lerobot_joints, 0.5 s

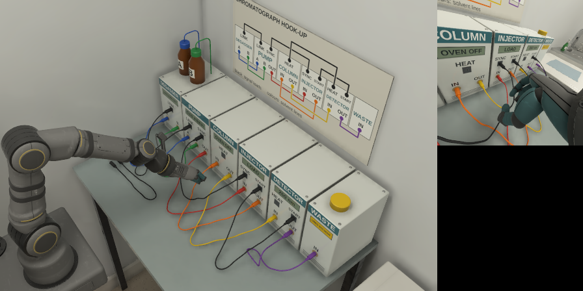R joints -9 5 -12 122 126 -20 -65, 523 -47 142, 40 26 -88, 50 -87 -3, 12, tips 15 23 90, 14 56 92, 5 37 62. Torso joints 536. Base. Camera 20 -854 1163, 44 59 -68, 79 -61 -1
{"j1.pos": -9.5, "j2.pos": 5.3, "j3.pos": -11.6, "j4.pos": 122.0, "j5.pos": 125.8, "j6.pos": -19.8, "j7.pos": -64.7, "grip.pos": 14, "thumb_x.pos": 14.7, "thumb_y.pos": 22.5, "thumb_z.pos": 90.5, "index_x.pos": 14.3, "index_y.pos": 56.4, "index_z.pos": 91.7, "middle_x.pos": 5.5, "middle_y.pos": 37.0, "middle_z.pos": 62.0, "t1.pos": 536.2, "forward.pos": 0.0, "left.pos": 0.0, "turn_left.pos": 0.0}

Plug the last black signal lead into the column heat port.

{"j1.pos": -13.2, "j2.pos": -0.6, "j3.pos": -6.0, "j4.pos": 134.9, "j5.pos": 128.1, "j6.pos": 5.5, "j7.pos": -73.5, "grip.pos": 15, "thumb_x.pos": 14.6, "thumb_y.pos": 22.5, "thumb_z.pos": 90.5, "index_x.pos": 14.2, "index_y.pos": 56.4, "index_z.pos": 91.6, "middle_x.pos": 5.5, "middle_y.pos": 37.0, "middle_z.pos": 62.1, "t1.pos": 536.2, "forward.pos": 0.0, "left.pos": 0.1, "turn_left.pos": 0.0}
